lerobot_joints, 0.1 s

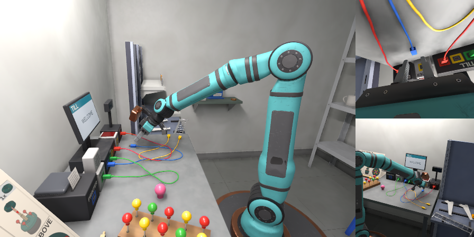R joints 55 -1 123 38 26 -54, 487 -503 817, 56 -32 -76, 50 86 0, 31. Camera 703 370 1249, -43 -83 -34, -89 45 3
{"j1.pos": 55.0, "j2.pos": -1.4, "j3.pos": 122.7, "j4.pos": 38.2, "j5.pos": 26.1, "j6.pos": -54.5, "grip.pos": 29}

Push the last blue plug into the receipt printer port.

{"j1.pos": 54.8, "j2.pos": -1.0, "j3.pos": 122.7, "j4.pos": 38.3, "j5.pos": 25.6, "j6.pos": -54.6, "grip.pos": 29}
